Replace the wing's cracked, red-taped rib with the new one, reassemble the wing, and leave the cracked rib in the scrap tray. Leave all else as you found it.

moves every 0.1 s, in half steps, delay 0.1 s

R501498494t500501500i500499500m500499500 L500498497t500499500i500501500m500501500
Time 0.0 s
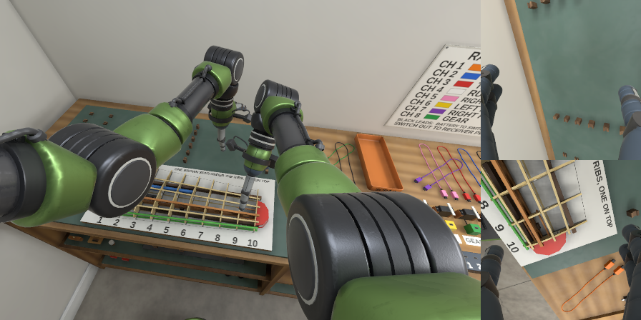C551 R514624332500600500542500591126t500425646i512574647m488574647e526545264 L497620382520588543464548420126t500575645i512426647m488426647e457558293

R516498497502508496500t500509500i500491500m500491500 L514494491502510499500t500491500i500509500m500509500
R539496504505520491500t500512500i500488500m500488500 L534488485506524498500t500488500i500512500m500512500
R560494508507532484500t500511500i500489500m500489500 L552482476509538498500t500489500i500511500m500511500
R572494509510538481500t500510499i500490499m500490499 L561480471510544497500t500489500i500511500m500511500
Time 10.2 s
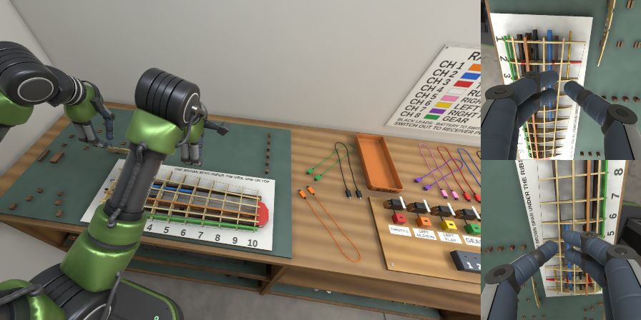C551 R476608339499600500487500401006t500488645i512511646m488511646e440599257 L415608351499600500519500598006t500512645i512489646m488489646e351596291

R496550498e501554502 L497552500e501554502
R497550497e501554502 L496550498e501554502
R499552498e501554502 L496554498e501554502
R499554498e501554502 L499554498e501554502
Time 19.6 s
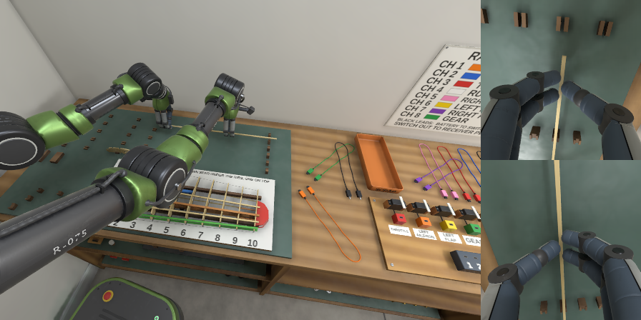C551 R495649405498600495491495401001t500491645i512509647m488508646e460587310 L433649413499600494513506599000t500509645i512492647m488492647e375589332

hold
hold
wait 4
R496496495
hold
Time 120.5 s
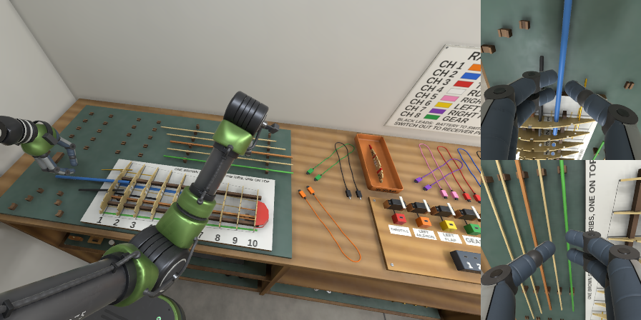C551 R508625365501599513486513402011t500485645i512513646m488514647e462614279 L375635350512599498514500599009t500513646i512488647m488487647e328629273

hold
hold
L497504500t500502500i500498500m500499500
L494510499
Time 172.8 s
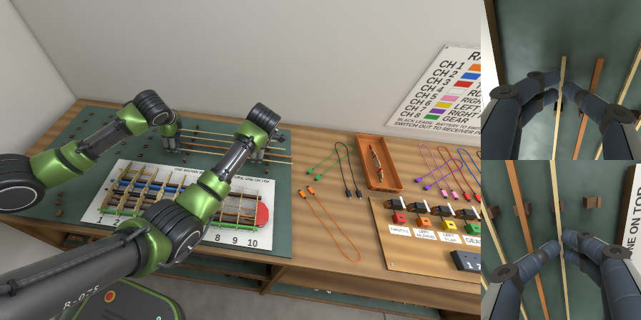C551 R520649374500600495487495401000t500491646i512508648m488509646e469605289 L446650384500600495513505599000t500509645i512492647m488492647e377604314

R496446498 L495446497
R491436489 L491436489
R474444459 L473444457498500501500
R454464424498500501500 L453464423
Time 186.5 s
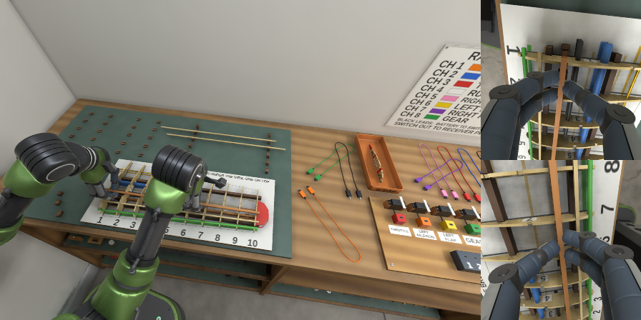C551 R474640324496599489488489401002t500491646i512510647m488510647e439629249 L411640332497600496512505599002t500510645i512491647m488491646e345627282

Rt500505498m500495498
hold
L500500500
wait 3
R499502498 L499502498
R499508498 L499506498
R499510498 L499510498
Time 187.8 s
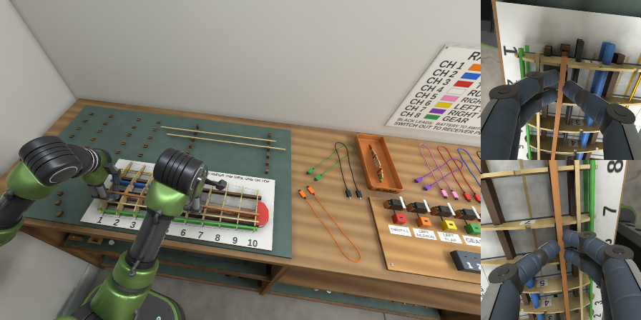C551 R474643324496599489488489401002t500490646i512510647m488510647e438629247 L411642332497600496512505599002t500510645i512491647m488491646e344628282

R497506500 L499506498
hold
hold
R499498498
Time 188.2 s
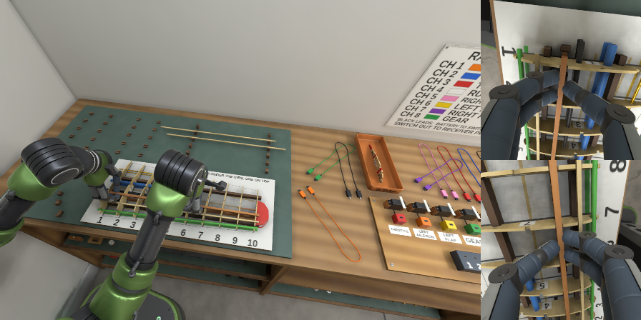C551 R474644324496599489488489401002t500490646i512510647m488510647e438629247 L411643332497600496512505599002t500510645i512491647m488491646e344628281

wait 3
Rt500504499i500496499m500496498 Lt500497499i500503499
Rt500501500i500499500m500499500 Lt500499500i500501500m500501500
Rt500499500i500501500m500501500 Lt500501500i500499500m500499500
Rt500498500i500502500m500502500 Lt500502500i500498500m500498500
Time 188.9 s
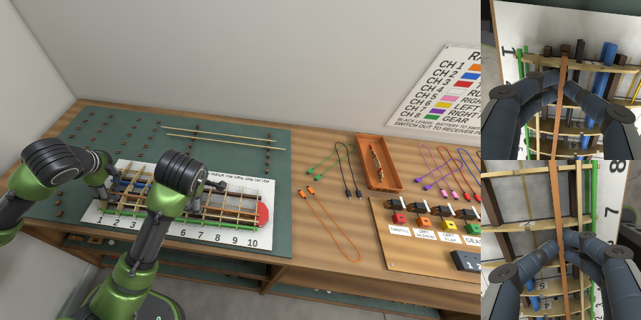C551 R474644324496599489488489401004t500489647i512510647m488510647e438629247 L411643332497600496512505599004t500511646i512490647m488490647e344628281

Rt500497500i500504500m500504500 Lt500502500i500497500m500497500
hold
Rt500497500i500501500m500501500 Li500498500m500499500
Rt500499499
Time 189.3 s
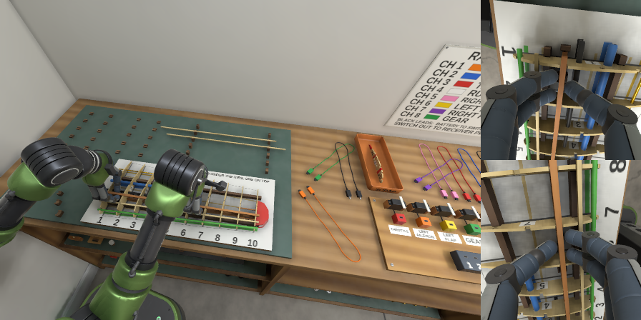C551 R474644324496599489488489401010t500486646i512513647m488513647e438629247 L411643332497600496512505599008t500513646i512488647m488488647e344628281

hold
R499492498 L499494498i500500499
R499484498 L499488498
R498474501 L498480501
R502468506i500500499 L501474504
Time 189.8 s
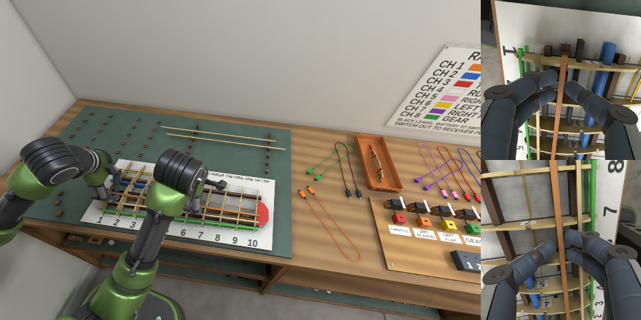C551 R474642324496599489488489401010t500486646i512513647m488513647e438629248 L411641332497600496512505599008t500513646i512488646m488488647e345628282

R512470524 L509474524502500499500
R527476545502502499500 L518480547t500501500
R545486574504502499500 L529488577
R557492596506502498500 L539494599502502499500
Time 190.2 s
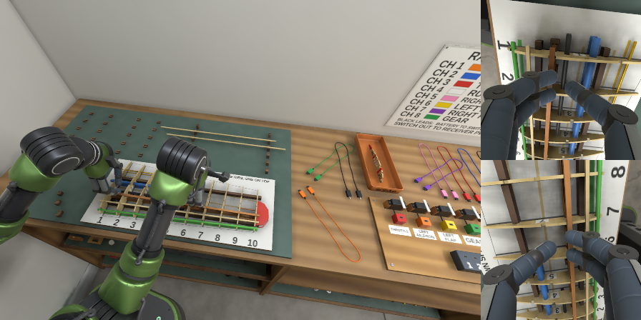C551 R478638331497599490487489401009t500486646i512513646m488513647e442627256 L414638339498600496512504599009t500514646i512488646m488488647e350626286

R564496608506500498500 L545498613
R566498614506500498500 L546498617504500499500
R566496614506500498500 L545498618
R566496614507500497500 L545498618505500496500
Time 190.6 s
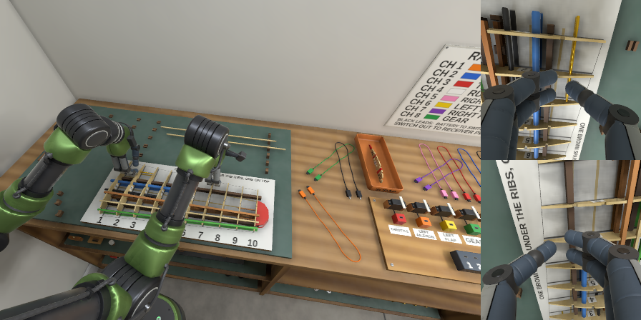C551 R489638349497600492487492401009t500486646i512513646m488513647e451622270 L422638358497600497513503599009t500514646i512488646m488488647e360621296

R566496614507500497500 L545498618
R568498615507500497500 L546498617
R568498615507502497500 L545496618503500497500
R568498615507502497500 L545498618
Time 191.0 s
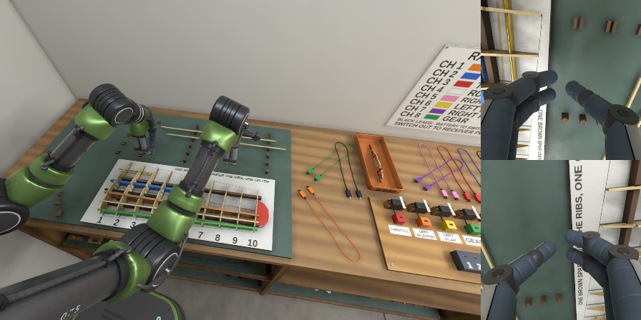C551 R501638369498600495487495401010t500486646i512513646m488513647e459612284 L431638378499600498513502599009t500514646i512488646m488488647e368613308

R566496614507500497500 L546498617505502496500
R564498610507500497500 L544500614
R553510591 L537510596
R541524570506500498500 L527524571503500497500
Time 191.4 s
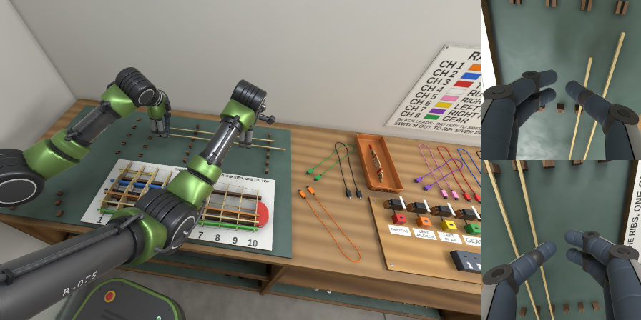C551 R512638387500600498486498401010t500486646i512513646m488513647e467599297 L438639398499600499514501599009t500514646i512488646m488488647e376601321

R523536541 L516538541
R509542518 L507542518
R500540503 L501538504
R496532498 L496532498
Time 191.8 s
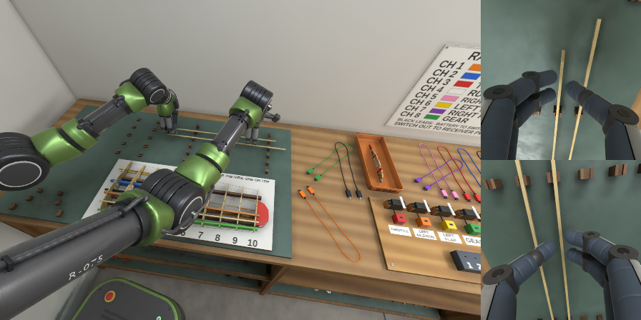C551 R516645393500600500486500401010t500486646i512513646m488513647e469594301 L441645403500600500514500599009t500514646i512488646m488488647e378597324

R496520498 L496520498
L496510498
hold
hold
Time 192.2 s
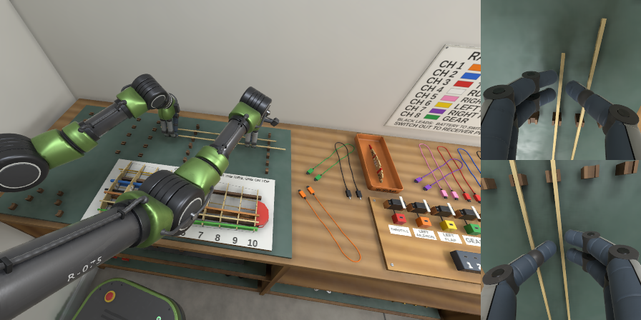C551 R516648393500600500486500401010t500486646i512513646m488513647e469595300 L441648403500600500514500599009t500514646i512488646m488488647e377597323

R497498497
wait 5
R496504498 L497504497
R496510498 L497510497
R496512498 L497514497
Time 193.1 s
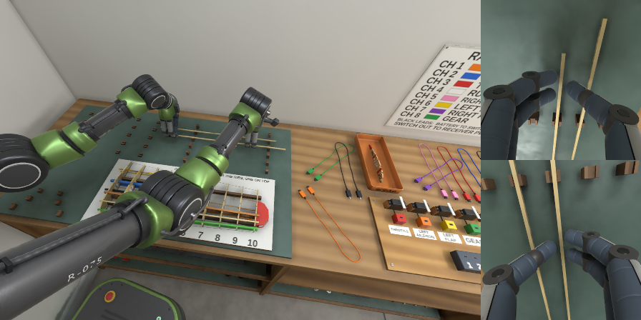C551 R516648393500600500486500401010t500486646i512513646m488513647e469595300 L441648403500600500514500599009t500514646i512488646m488488647e377598323

R497512497 L499512498
R497510497 L497510500
L497506500
R499502498
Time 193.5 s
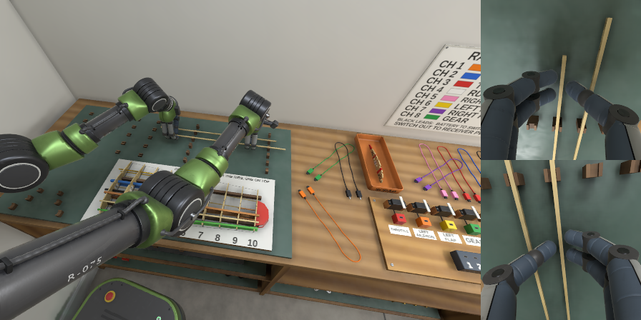C551 R516651393500600500486500401010t500486646i512513646m488513647e469595300 L441651403500600500514500599009t500514646i512488646m488488647e377598323

hold
R497498500
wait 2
Rt500505500i500496500m500495500 Lt500494500i500504500m500505500
hold
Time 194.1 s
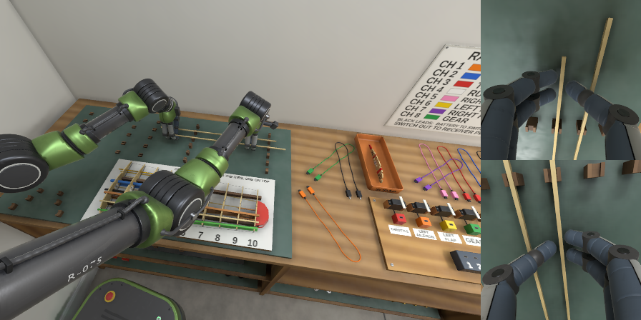C551 R516651393500600500486500401009t500486646i512513646m488513647e469595300 L441651403500600500514500599009t500514646i512488646m488488647e377598323

Rt500505500i500496500m500494500 Li500504500m500505500
Rt500505500i500496500m500494500 Lt500497500i500505500m500506500
R497498497497500500500t500500499i500495500m500499499 L499498498498498501500t500497499i500501500m500502499
R497498500490500500500t500502499i500499500m500497499 L497498500491498502500t500494497i500503499m500504498
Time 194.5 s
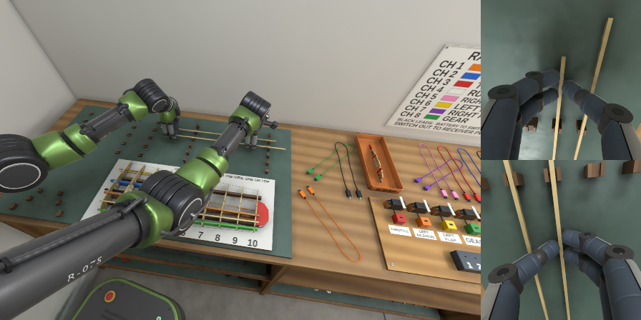C551 R516651393500600500486500401001t500490646i512509647m488508648e469595300 L441651403500600500514500599001t500510646i512491647m488492648e378597323

R497496500488500502500t500505497i500498498m500495497 L497496500488500502500
R497490500t500507497 L497492500t500493497i500504498m500505498
R496490498t500506498 Lt500494498m500506498
hold
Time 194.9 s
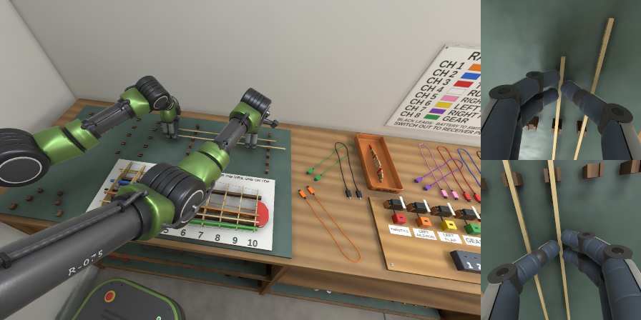C551 R516651393499600495486495401000t500491645i512509646m488508647e470591303 L441651403499600495513505599000t500508645i512491647m488491647e379595325

Ri500497499
hold
L497498500
L497498500
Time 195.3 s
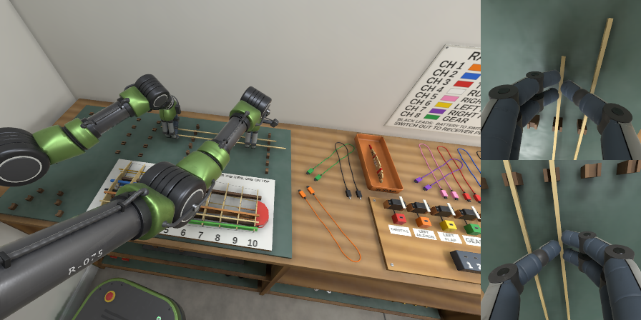C551 R515650393499600495486495401000t500491645i512509646m488508647e470591303 L441650403499600495514505599000t500508646i512491647m488492647e379595325

L497496500
R497490497 L497490497
R497482497 L497484497
R497472497 L497474497
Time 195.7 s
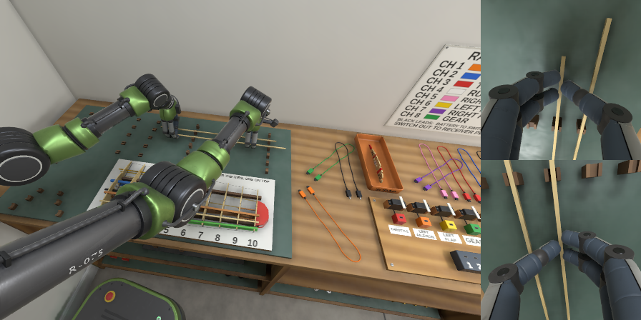C551 R515650393499600495486495401000t500491645i512509646m488508647e470591303 L441650403499600495513505599000t500508646i512491647m488492647e379595325

R497462497 L496462498
R495446494 L496446495
R490434485 L491436486
R477444452 L478446454
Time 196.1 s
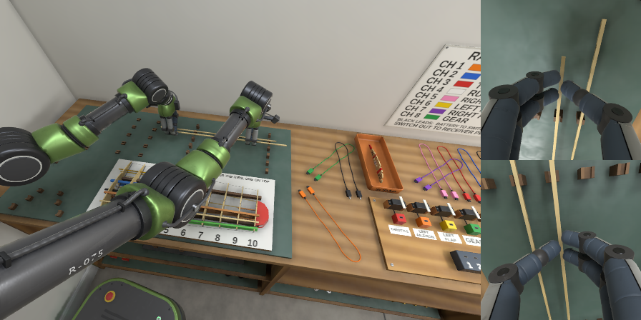C551 R515643393499600495486495401000t500491645i512509646m488508647e470592302 L441643403499600495514505599000t500508646i512491647m488492647e379595325

R460466416500502500500 L462466418
R449486387498502501500 L449484389500500503500
R443494376 L443494379500502503500
R442496372498502501500 L443498376
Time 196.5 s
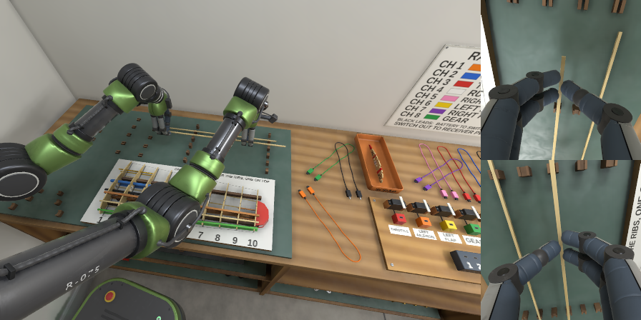C551 R509638380499600495486495401000t500491645i512509646m488508647e464606291 L435638390499600495513505599000t500508646i512491647m488492647e372607315

R442500372 L442500377
R444500373498502501500 L443500376
R444500373 L443500376
R444500373498502501500 L443500376498502501500
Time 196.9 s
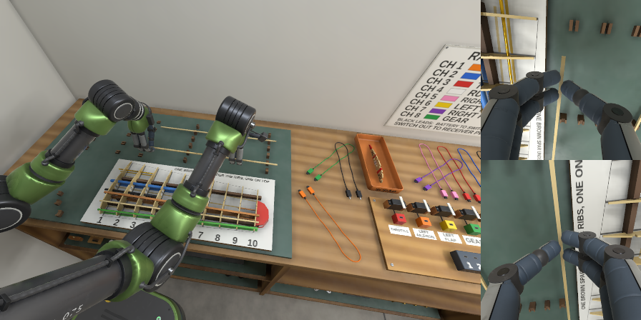C551 R500637359499600495485495401000t500491645i512509646m488508647e456618275 L425638370499600496514505599000t500508646i512491647m488492647e363618302

R445500375 L444500380
R449500387 L450500391500502503500
R456500402498502504500 L457502406
R465508425 L465506428
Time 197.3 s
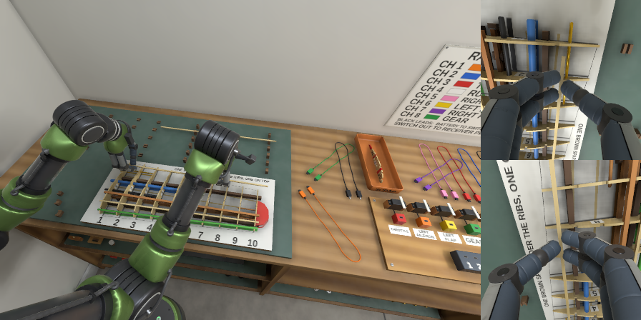C551 R491637339499600495484495401000t500491645i512509646m488508647e448625260 L417638351498600496515504599000t500508646i512491647m488492647e353624291

R474516446 L476510448
R485522469 L485514469
R492524484 L493514485
L496510495
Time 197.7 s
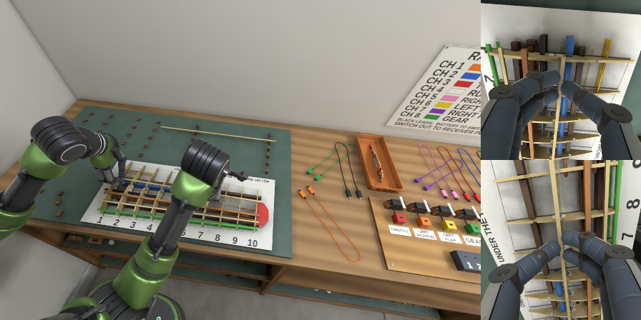C551 R487640330497600495484495402000t500491645i512509646m488508647e444627254 L413639342497600496515505599000t500508646i512491647m488492647e349626286

R497510497
hold
hold
L497500497
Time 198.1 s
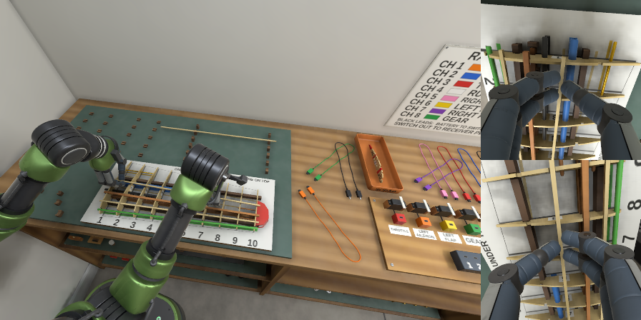C551 R487642330497600495484494402000t500491645i512509646m488508647e443627253 L413640342497600495515505599000t500508646i512491647m488491647e349626286

hold
L499502498
R500502500 L499504498
R500506500 L499508498
R499508498500500497500 L499510498
R497508500 L499510498
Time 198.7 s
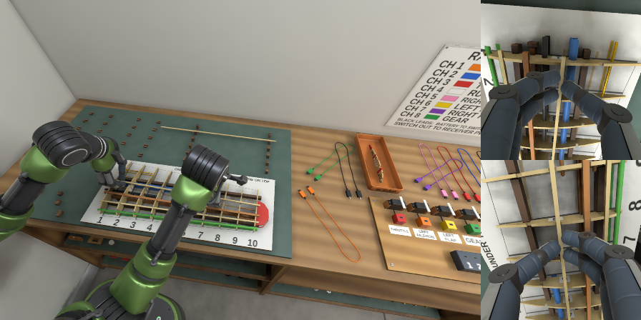C551 R487643330497600495484494402000t500491645i512509646m488508647e443628253 L413641342497600495515505599000t500508646i512491647m488492647e348626286

R497508500 L499510498
R497508500
R499506498 L499506498
hold
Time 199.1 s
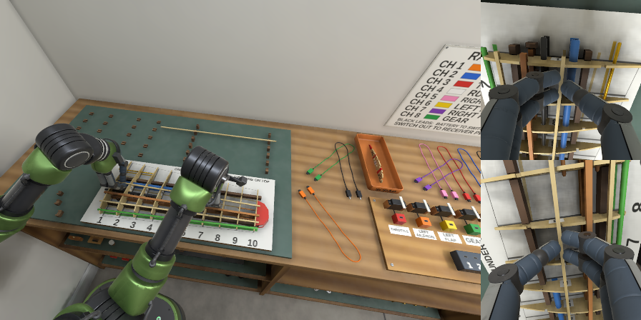C551 R487644330498600495484494402000t500491645i512509646m488508647e443628252 L413643342497600495515505599000t500508646i512491647m488492647e348627285

hold
hold
R497498497 L497496500
R497496497 L497494500
R499492498 L497490500
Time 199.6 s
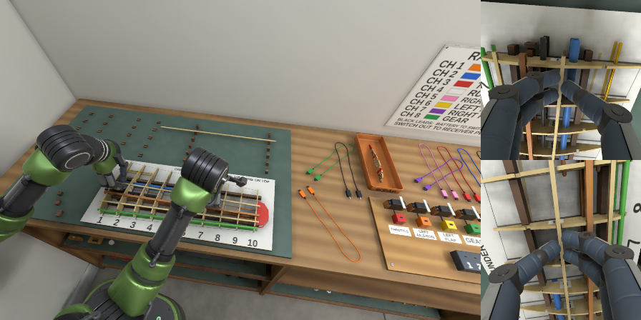C551 R487644330498600495484494402000t500491645i512509646m488508647e443628252 L413643342497600495515505599000t500508646i512491647m488492647e347627285

R499488498 L499488498
R497488500 L499490498
hold
hold
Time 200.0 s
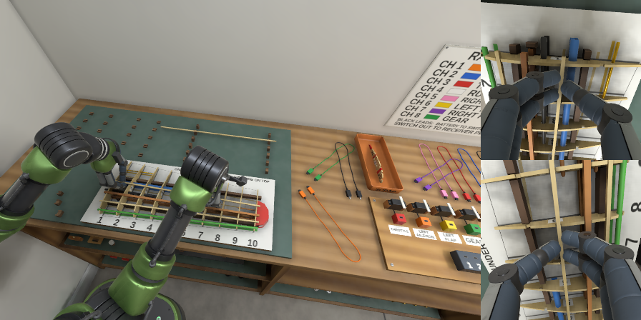C551 R487643330498600495484494402000t500491645i512509646m488508647e443628253 L413642342497600495515505599000t500508646i512491647m488492647e348626286

R499498498
hold
Lt500495498
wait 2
R499502498 L499502498
R499504498 L499504498
R499506498 L499506498
